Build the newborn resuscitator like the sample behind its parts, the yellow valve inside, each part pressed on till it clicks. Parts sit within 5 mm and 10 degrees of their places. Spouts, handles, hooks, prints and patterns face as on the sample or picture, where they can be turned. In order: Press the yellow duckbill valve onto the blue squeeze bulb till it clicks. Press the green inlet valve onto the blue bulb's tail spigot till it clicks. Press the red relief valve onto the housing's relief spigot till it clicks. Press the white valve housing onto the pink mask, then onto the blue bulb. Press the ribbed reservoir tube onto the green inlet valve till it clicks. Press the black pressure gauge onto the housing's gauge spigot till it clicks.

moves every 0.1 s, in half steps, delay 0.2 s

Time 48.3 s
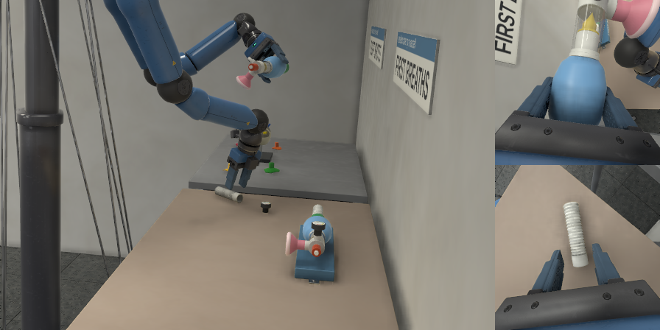C513 R497636784478594525574500567047e452552722 L524545792547558433441577524074e430552811

hold
hold
hold
R498518502
R496538506
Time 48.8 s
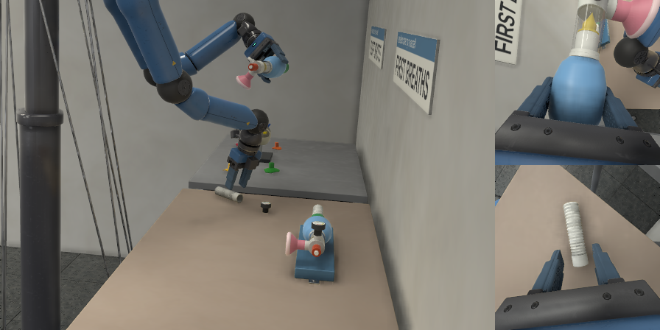C513 R497636784478594525574500567047e452552722 L524545792547558433441577524074e430552811

R493540507500502500500
R494534505500502500467
R496522502
R498510502
R500504500
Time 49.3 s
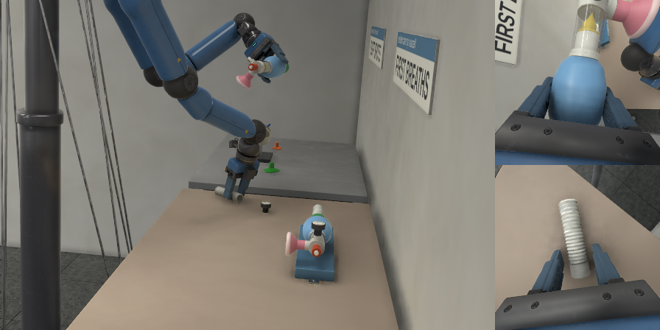C513 R495645785477594525575500566047e456549725 L524545792547558433441577524074e430552811

hold
hold
hold
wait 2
R500484500500498498500 L507512493495490512500
R500470500502498496500 L515526485490480521500
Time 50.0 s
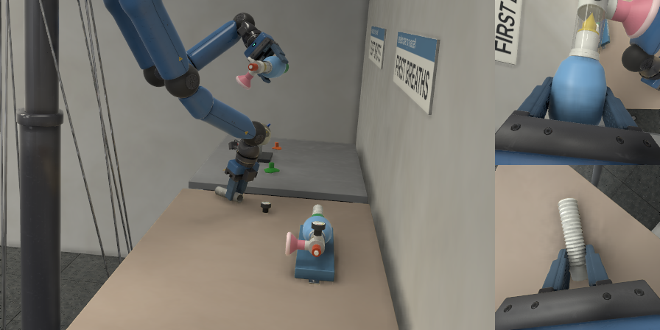C513 R496646785478594525575500566028e457549726 L524545792547558433441577524074e430552811

R502464502509496491500 L517530483488478525500
R504464502513492487500 L517530483486478525500
R508464503513490485500 L517530483486478525500
R510466505513490485500 L517530485488478525500
R512468505513490485500 L517528485488478525500
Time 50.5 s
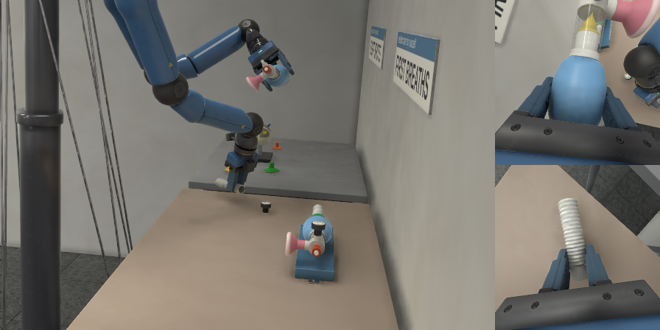C513 R496638785484594531571490569028e449554720 L528552788547561436423564505074e431552809

R512468505513490483500 L517530485486478525500
R511466507513490483500 L517530483486478525500
R511466507513490485500 L515528483488478525500
R512466505513490485500 L515528485488478525500
R512466505515490483500 L517530483486478525500
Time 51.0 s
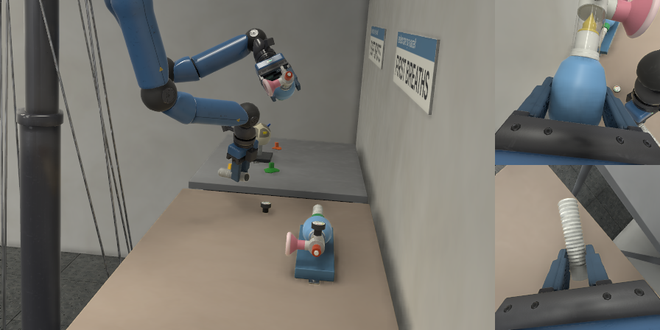C513 R500628787495591541561470573028e442557714 L533561784544565438411542480074e433551807

R512466505513490483500 L517530483486478525500
R511466507513490485500 L515528485488478525500
R509466507513490485500 L515528485488480525500
R512466505513490483500 L517528483486478525500
R511466507515492483500 L517530483486478525500
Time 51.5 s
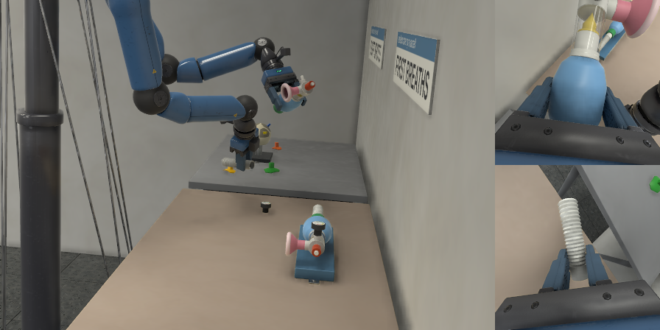C513 R503619789504585552548452574028e438559710 L538569779541568439411516458074e436549805

R510466505515492485500 L515530483488478523500
R512464505513490485500 L515528483488478523500
R512464505513490485500 L515528485488478525500
R510466505513490483500 L517528485488478525500
R512466505513490483500 L517530483486478525500
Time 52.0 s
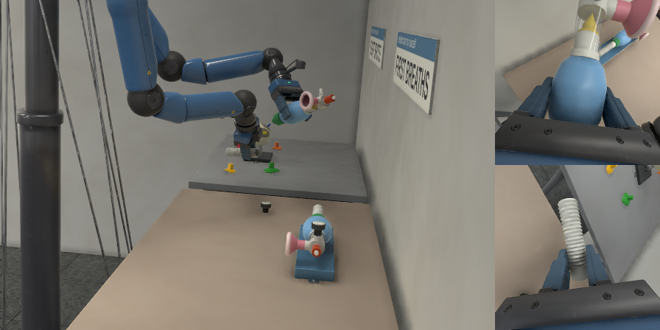C513 R506609790511576564533437570028e435560706 L542578775537570439421489439074e441546804

R514464505513490485500 L515528483486478525500
R514464503513490485500 L515528485488478525500
R516466501513492485500 L517528485488478523500
R520468498513492487500 L515526485488480521500
R525476494507494493500 L507514489493488513500
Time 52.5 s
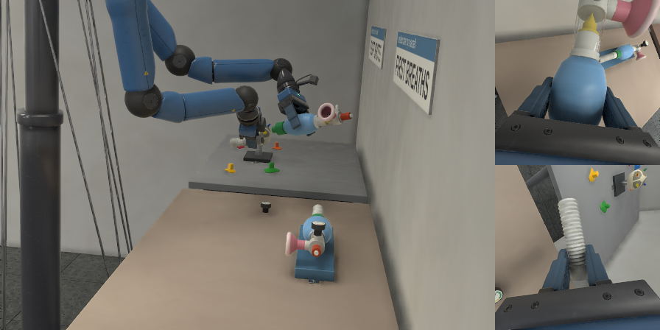C513 R510600791516565574516424564028e434560705 L547587770532571438442463428074e448541803

R527484490502498496500 L502502496
R517490493
R504496496
hold
hold
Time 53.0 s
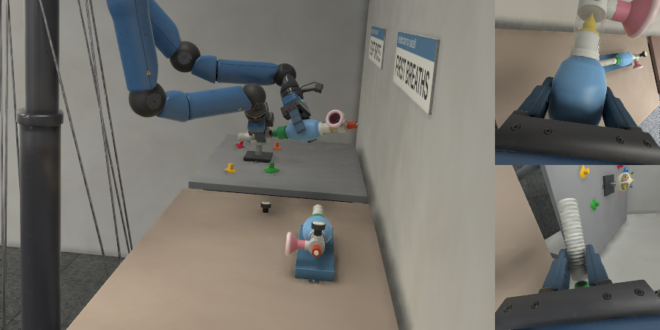C513 R516595789517561577509421560028e436560705 L549590768531571437451455425074e451538802

hold
hold
R506498497500500502500
R513496493
R517494491
R517494491 L498500500
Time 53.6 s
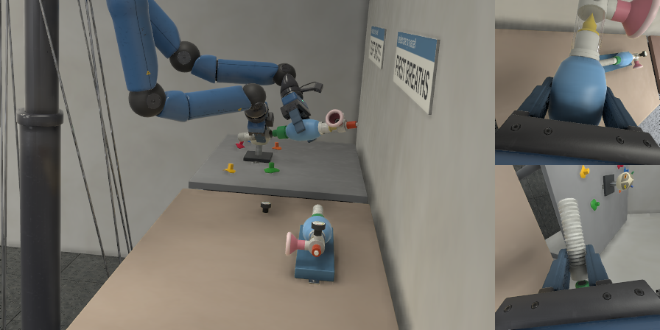C513 R516595789516561577510421560028e436560705 L549590768531571437451456425074e451538802

R523490488 L494502501
R531488485500502498500 L490506505500500502500
R538484483501506494500 L479514508
R537480485501508492500 L473518512501502506500
R535480487 L469522513
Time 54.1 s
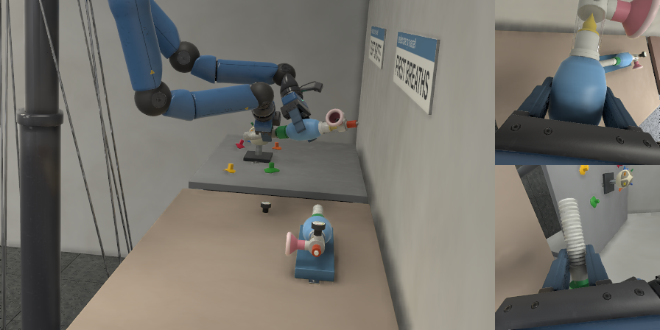C513 R521594786515561578510421560028e440559706 L549589768532571437450456425074e451538802

L471520514
R521488492 L479514508
R512492495500504496500 L488510505502500504500
R508494497 L492504503500500502500
R504496498500502498500 L496500500500500500500
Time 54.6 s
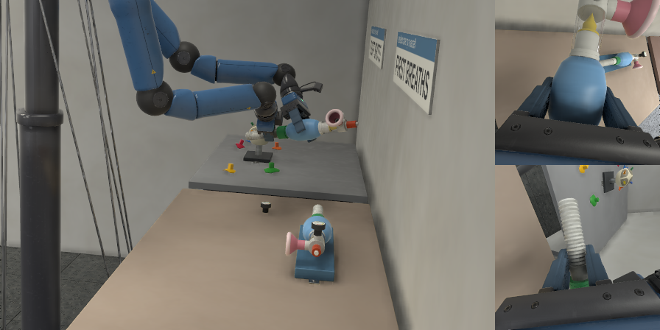C513 R522593786516561577510421560028e441559706 L549590769531571437451455425074e451538802

R502498500 L498500500
L498500502500500500500
hold
R502498498500500500500
hold
hold
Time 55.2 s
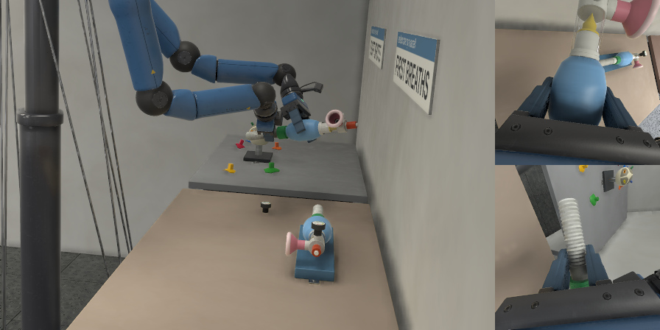C513 R522593786516561577510421560028e441559706 L549590769531571437451455425074e451538802

R502498500500500498519
hold
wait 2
L496500500
R498498500500500500500
R496496496
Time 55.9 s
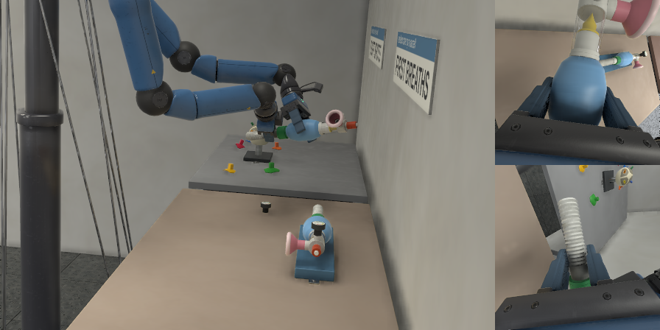C513 R522593786516561578510421560038e441559706 L549590769531571437451455425074e451538802

R494482475498500498500
R492464453492498495500
R487456441483494490500
R485458437475492486500
R489478443469492481500
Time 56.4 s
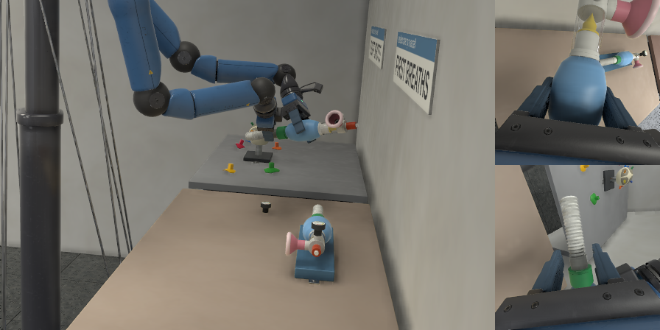C513 R521589781517563576508422562047e439560704 L549590769531571437451455425074e451538802

R490504453467492481500
R491534465469490481500
R494556471469490481503
R496570476469490481500
R498574478469490481500
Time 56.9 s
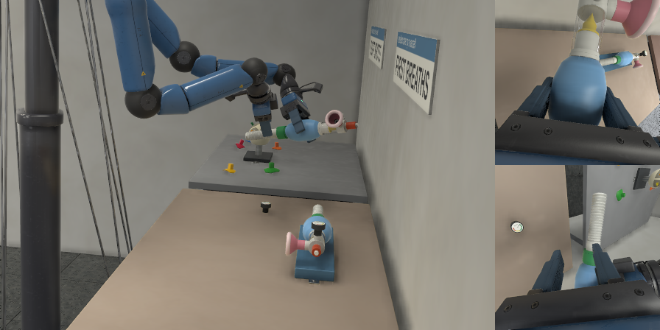C513 R518587767523578558491442581047e434561702 L549590769531571437451455425074e451538802

R496578478469492481500
R498580480469492481500
R498582480469492481500
R500582480469492481500
R502582482469490481500
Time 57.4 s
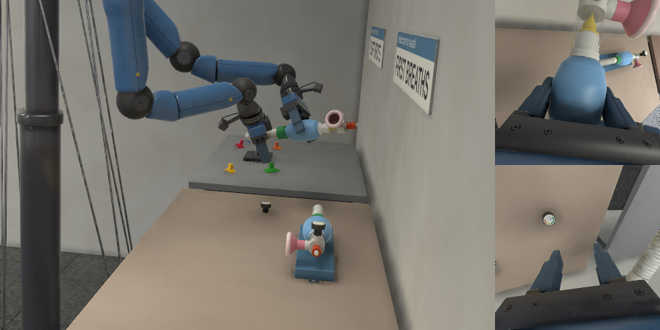C513 R518608760533587536476471593050e429561701 L549590769531571437451455425074e451538802

R503580486471492481500
R505574492483496488500
R506562497494498496500
R504536498
hold
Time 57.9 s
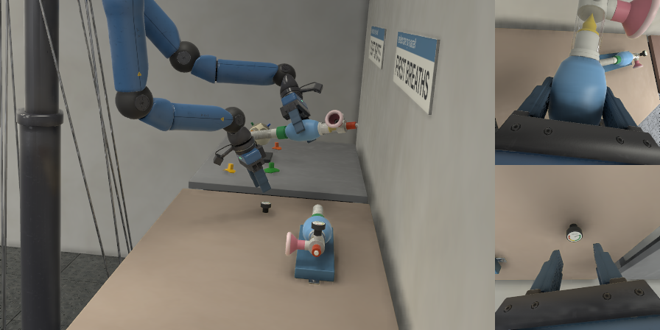C513 R518631756544588517467499594050e429561702 L549590769531571437451455425074e451538802

R500498500
hold
hold
hold
R504516502
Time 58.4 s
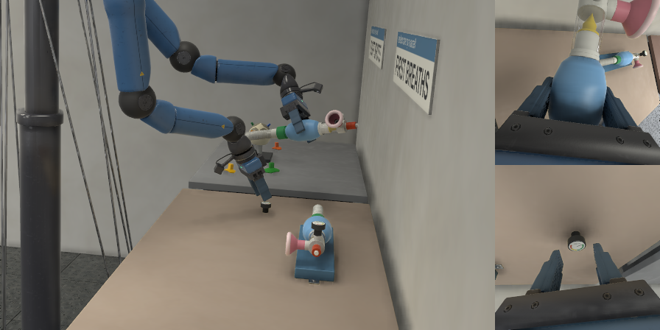C513 R519636756545588516466500594050e430561703 L549590769531571437451455425074e451538802

R508532503
R508534503
R508530503500500500467
R504520502
R502508500
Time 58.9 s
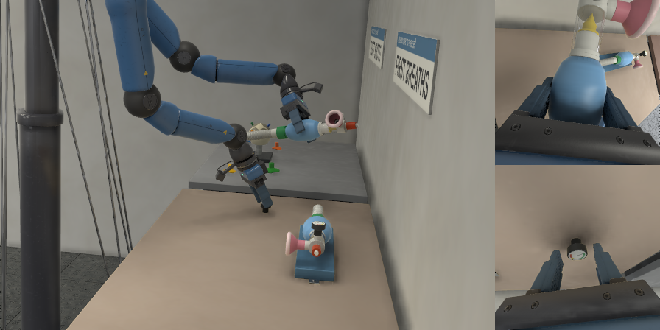C513 R521642757545588516466500594050e433560705 L549590769531571437451455425074e451538802

R500502500
hold
hold
hold
hold
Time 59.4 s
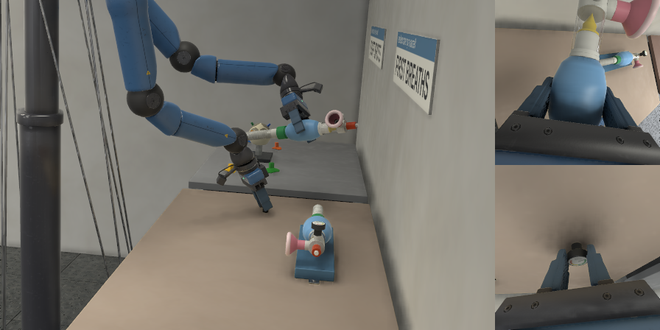C513 R521644757545588516466500594030e435560706 L549590769531571437451455425074e451538802

hold
R500482500
R496466498 L496502498500502498500
R485460489502504500500 L485524489508510497500
R472462480502506502500 L474548480517520493500
R462464475502506502500 L468560475519528492500
R458464470502506502500 L464564475519530494500
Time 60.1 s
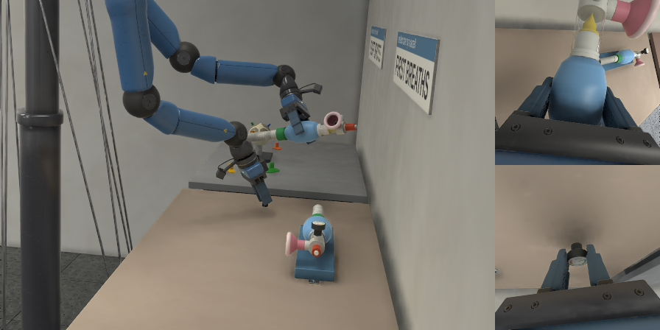C513 R520638756545588516467499594030e431561703 L548592768530573438448458426074e451538801

R457466468504508502500 L460560474521530494500
R457466468504508502500 L456556474519530494500
R455466468502506502500 L452554476519530494500
R455466468502506502500 L450548476517532493500
R455468468502506502500 L446542477516532495500
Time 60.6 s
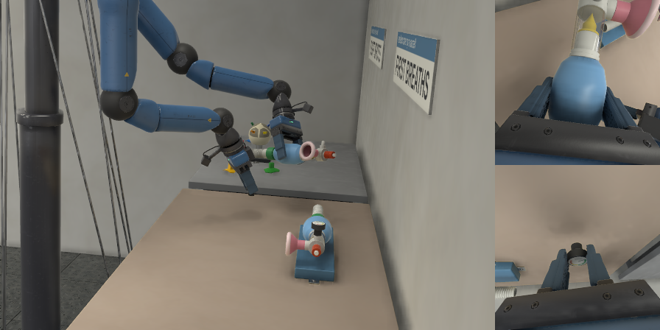C513 R508628748544589516474496596030e418562694 L537610761518582445426475438074e450539797

R455468468502508502500 L442540477516532495500
R455468468504508502500 L438536477514534497500
R455468466504506502500 L434534476512534499500
R457470464502506502500 L432530478512534499500
R457472462502508502500 L427528480512534499500
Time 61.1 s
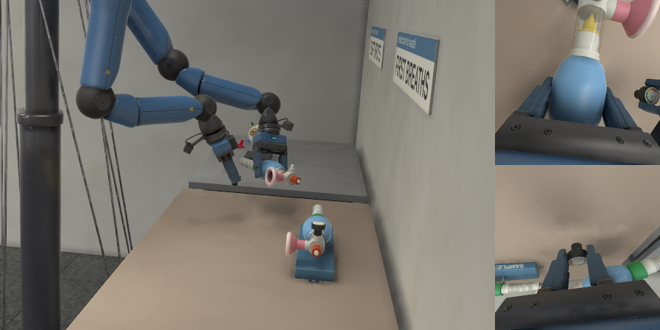C513 R496619739543589515480493598030e405560685 L522622754506589455409487461074e443545792

R457476458504508502500 L428524478512534499500
R460480454504510502500 L428524478510536499500
R468492451504510504500 L429526480508536501500
R478508448504510504500 L431530480508534503500
R498526452502508502500 L437536483508530503500
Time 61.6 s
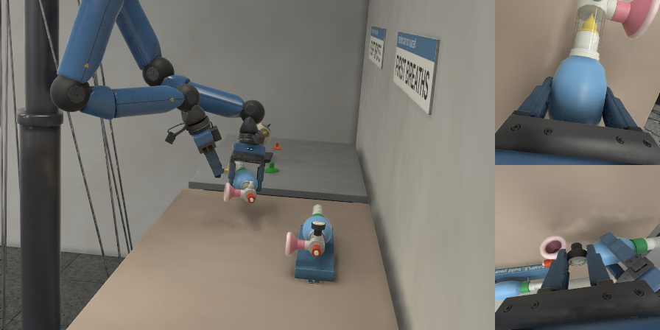C513 R484612728542590515488490599030e391555678 L502630748494594466401491493074e431551788

R512540459502508502500 L449542486506526503500
R517542467502506502500 L469544491502514502500
R514542473502504502500 L490540497500504500500
R507540485 L498524500
R501532494500502500500 L500506500500500500500
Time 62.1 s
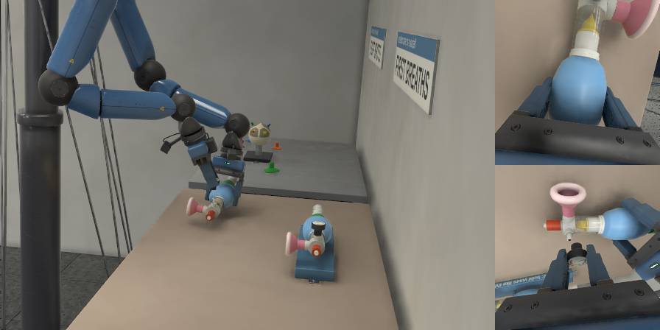C513 R483619716540590514495486599030e384553685 L487641744485596475402489517074e427553785

R498518500
hold
hold
L500498500
R500500500
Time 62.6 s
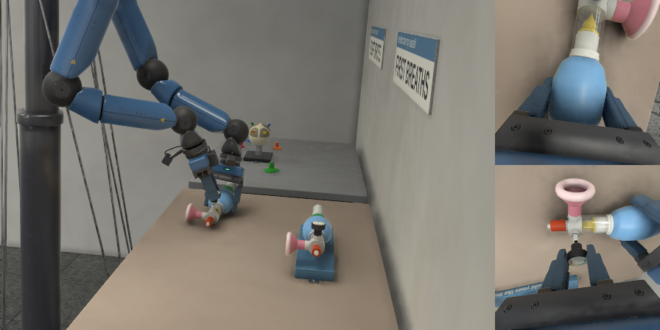C513 R484626714540591514497486599030e385554687 L487644744485596475402489518074e429552785

R500508502498500498500 L500502500
R498516502498498496500 L500504500
R496518502
R496518502500500500500
R498520504 L500500500
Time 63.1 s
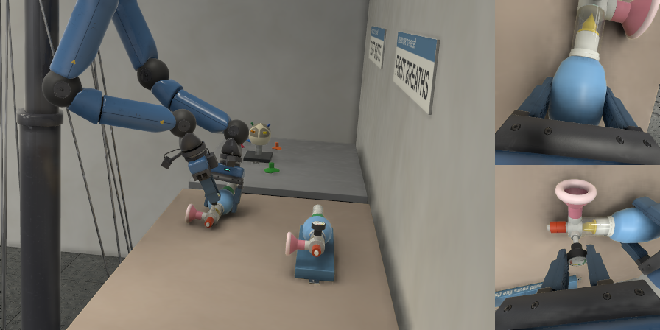C513 R484629714542590514496487599030e385554687 L487644744485595474402489518074e429551785

R496528502500500504500
R494534501499500506500 L502498498
R492540499499500508500 L504498498
R492538499
R492532499
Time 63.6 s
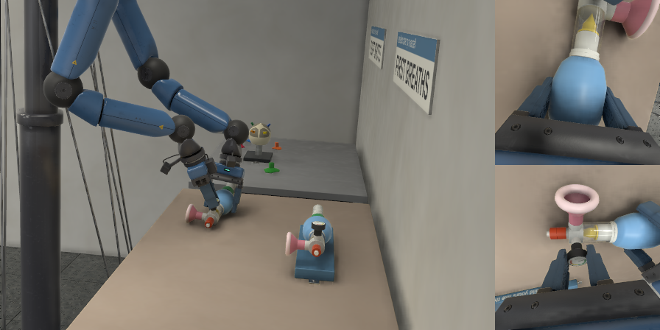C513 R483633715541590514496487599030e386554686 L487644745485596475402489517074e430551784

R494524499497500506500
R496514500498500504500 L502498498
R498506498500500502500
R498502498500500500500 L500498498
hold
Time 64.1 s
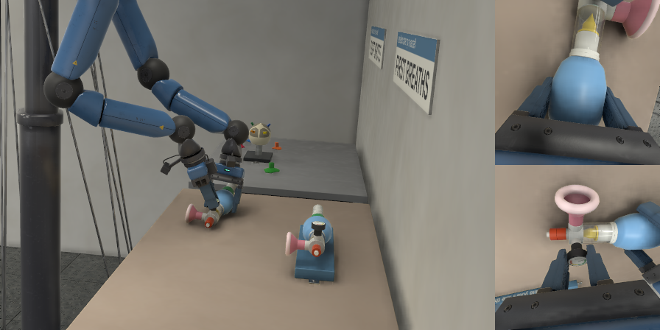C513 R483632715541590513497487599030e386554686 L487645745485595474402489517074e430551785

R498502500
hold
hold
R500502500500500500519 L500500500500500500520
hold
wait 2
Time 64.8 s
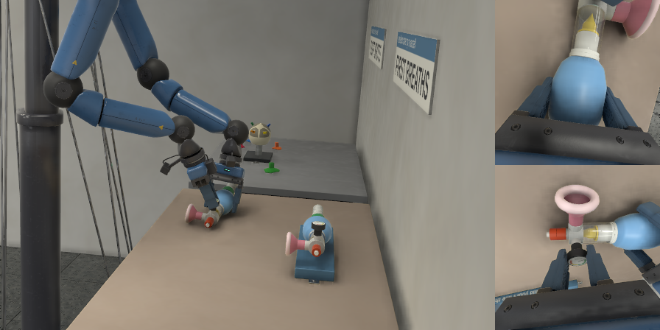C513 R483632715542590514497487599030e386554686 L487645744485596474402490518074e429551785

hold
hold
R494488497 L500484502
R484468495 L502458504
R475450492 L503434508
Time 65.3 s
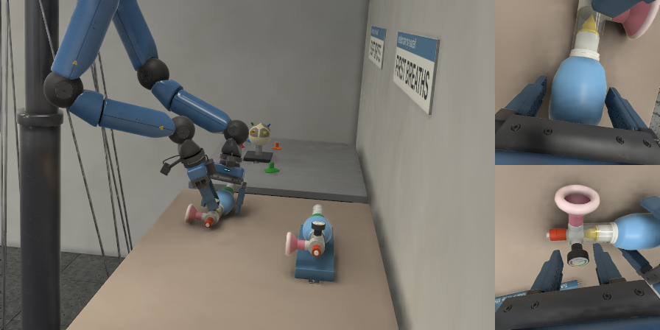C513 R483632715542590514497487599049e386554686 L487644744485596475402489518094e429551785

R463440489 L503418512
R455436486 L493412515
R449438484 L472416520
R447446483 L456428524
R449452486 L450440526
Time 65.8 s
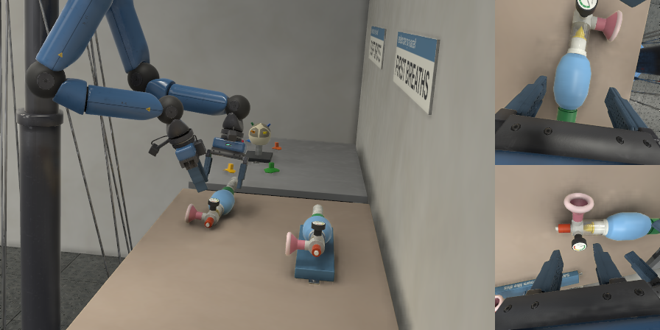C513 R474618712542590514497487599049e376549684 L486624747486596475402490518094e421555788

R465466489 L460460519
R484484495 L479482508
hold
R504502500
hold
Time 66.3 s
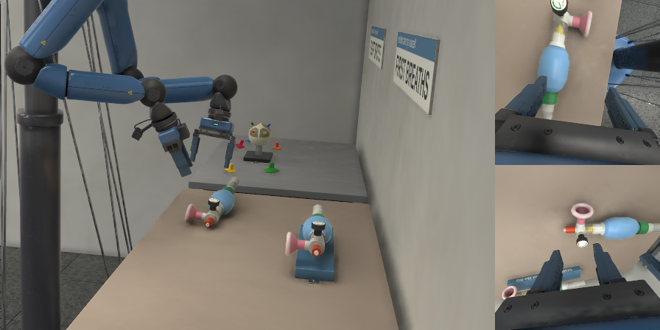C513 R464608709542590513497487599049e364540681 L477612752486596474402490518094e410559793

hold
hold
hold
hold
hold
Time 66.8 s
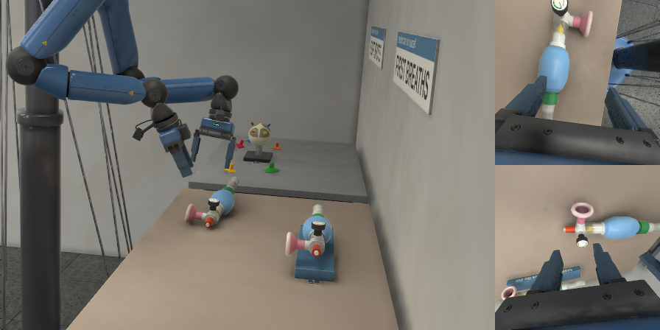C513 R465609709542590514497487599049e364541681 L477613752485596475402490518094e410559793

hold
hold
hold
hold
hold
hold
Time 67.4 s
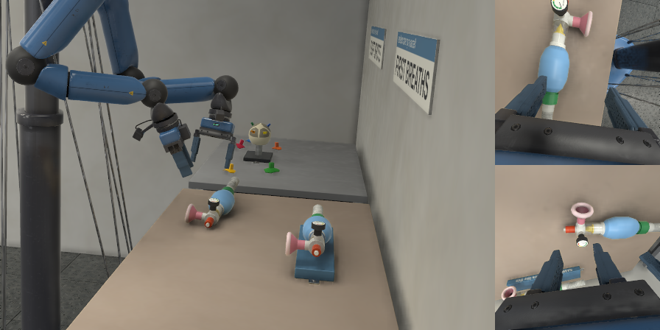C513 R465609709542590514497487599049e364541681 L477613752485596475402489518094e410559793

hold
hold
hold
hold
hold
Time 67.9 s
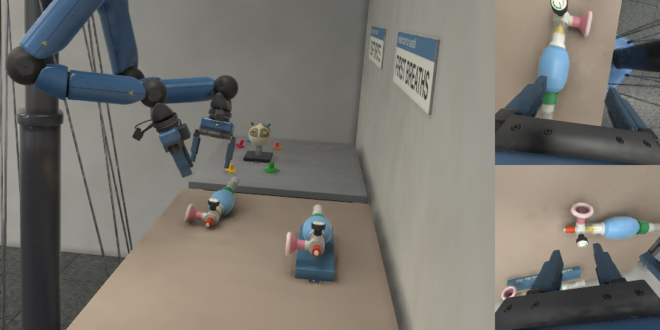C513 R465609709542590514497487599049e364541681 L477613752485596475402490518094e410559793

done
